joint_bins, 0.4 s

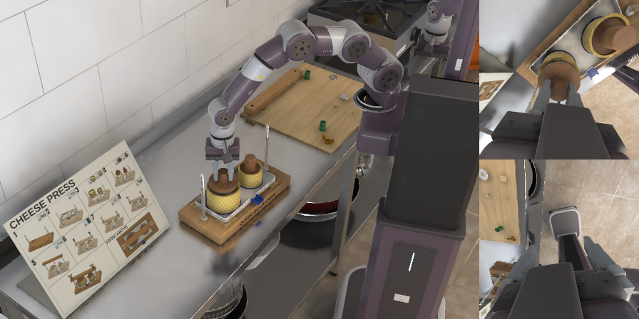R joints -47 7 18 114 0 40 47, 281 48 300, 0 0 -100, 0 -100 0, 94. L joints 124 45 21 72 -2 41 -108, -214 581 157, -2 -1 -100, 26 -97 0, 33. Torso joints 821. Base. Camera -1521 171 1361, 74 20 -64, 27 -96 0

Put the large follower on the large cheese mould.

128 128 128 128 128 128 128 255 128 137 131 124 129 119 128 61 128 128 128 128
